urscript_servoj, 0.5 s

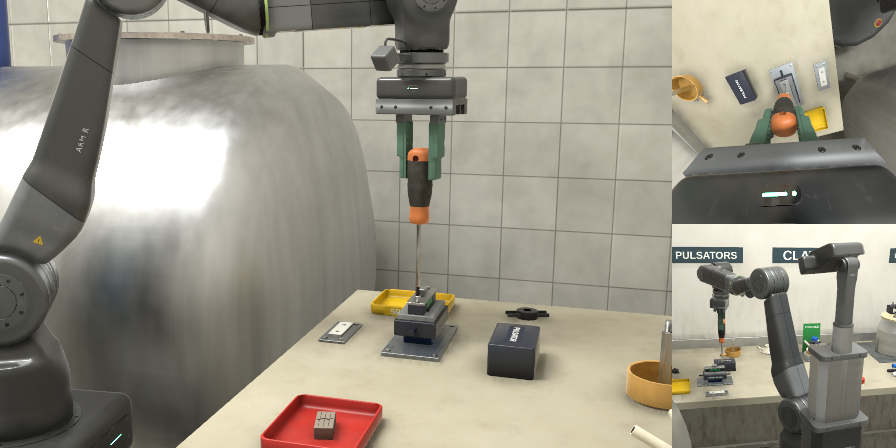R joints -22 30 55 0 94 -46, 582 147 250, 1 1 -100, -93 37 0, 31. Torso joints 318. Camera 661 -903 367, -18 97 -18, 98 18 0
servoj([-0.3925, 0.5264, 0.9656, 0.0042, 1.6402, -0.8019])
rq_move(183)
set_torso([0.318])

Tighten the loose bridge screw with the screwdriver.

servoj([-0.3953, 0.5247, 0.9745, -0.0066, 1.6331, 0.3435])
rq_move(219)
